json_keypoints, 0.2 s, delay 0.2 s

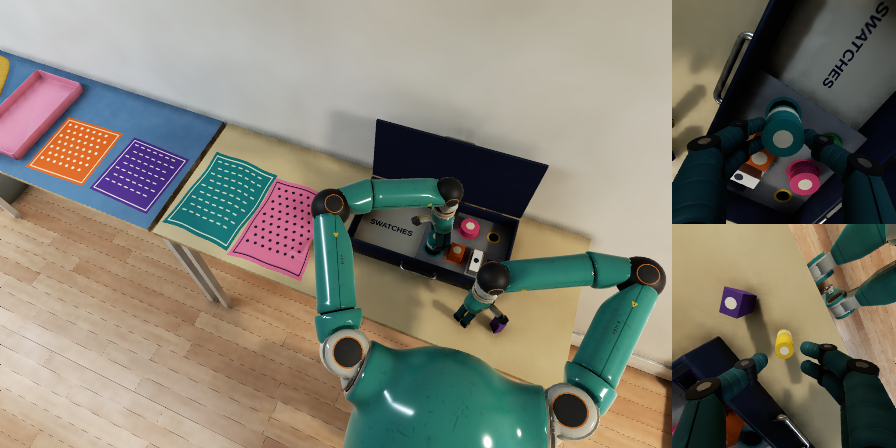R 324 -47 95, 1 1 -100, -81 58 0, 35, tips 0 -27 145, 12 26 147, -12 26 147. L 521 83 109, 1 -1 -100, 92 40 0, 37, tips 0 28 145, 12 -27 147, -12 -27 147. Base. Camera -173 132 1329, 47 17 -87, 27 -96 -4
{"right": {"points": [323.1, -48.1, 215.3, 346.3, -63.6, 95.3, 301.3, -31.3, 95.2], "thumb": [0.0, -26.6, 145.1], "index": [11.5, 25.8, 146.6], "middle": [-11.5, 26.0, 146.5]}, "left": {"points": [520.1, 84.2, 228.6, 547.5, 94.1, 108.7, 494.8, 71.4, 108.5], "thumb": [0.0, 27.6, 145.5], "index": [11.5, -27.1, 146.6], "middle": [-11.5, -26.6, 146.6]}, "base": [0.0, 0.0, 0.000]}

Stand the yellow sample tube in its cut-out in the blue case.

{"right": {"points": [324.3, -48.8, 178.8, 338.4, -57.5, 58.9, 311.8, -38.4, 58.8], "thumb": [0.0, -15.6, 145.1], "index": [11.5, 13.8, 146.6], "middle": [-11.5, 14.0, 146.5]}, "left": {"points": [519.3, 84.3, 198.2, 540.7, 90.2, 78.3, 501.2, 73.1, 78.2], "thumb": [0.0, 17.5, 142.6], "index": [11.5, -18.0, 144.6], "middle": [-11.5, -19.8, 144.6]}}
